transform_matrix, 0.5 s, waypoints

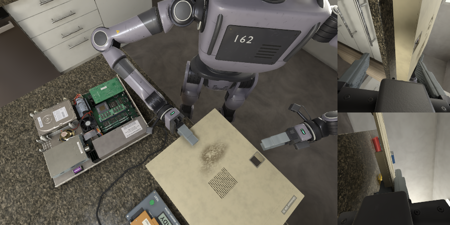R 454 -175 1032, 70 71 5, -3 -3 100, 8. L 434 86 1010, 29 -83 -47, 17 -44 88, 94. Camera 620 -257 1598, -42 -2 -91, -9 100 3
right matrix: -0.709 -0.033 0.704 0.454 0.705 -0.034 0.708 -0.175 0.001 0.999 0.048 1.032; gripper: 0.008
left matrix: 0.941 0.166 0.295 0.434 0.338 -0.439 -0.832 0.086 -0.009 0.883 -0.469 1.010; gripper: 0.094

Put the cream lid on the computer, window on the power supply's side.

right matrix: -0.520 -0.075 0.851 0.461 0.854 -0.040 0.519 -0.212 -0.005 0.996 0.085 1.052; gripper: 0.000
left matrix: 0.941 0.165 0.295 0.433 0.338 -0.439 -0.832 0.086 -0.008 0.883 -0.469 1.010
